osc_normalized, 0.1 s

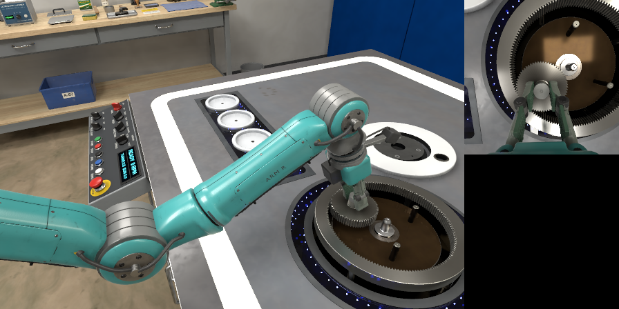R 865 -567 70, 24 -24 -94, -71 -70 0, 25. Camera 322 -559 538, 73 37 -58, 42 -91 -5

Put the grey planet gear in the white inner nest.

[-0.001, 0.001, 0.072, 0.000, 0.000, 0.000, 1.00]
